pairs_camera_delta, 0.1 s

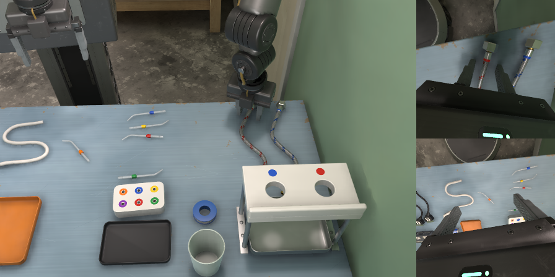R -328 -177 804, 0 63 77, 98 -14 12, 110. L 109 -69 992, 5 52 86, 93 29 -23, 42. Camera 741, 0 -63 -77

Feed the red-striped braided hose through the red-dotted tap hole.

R: position x=+0 y=+0 z=+0 rotation rx=+0.0 ry=+0.0 rz=+0.1 | L: position x=+0 y=+0 z=+0 rotation rx=-0.2 ry=+0.0 rz=+0.0 grip=-40
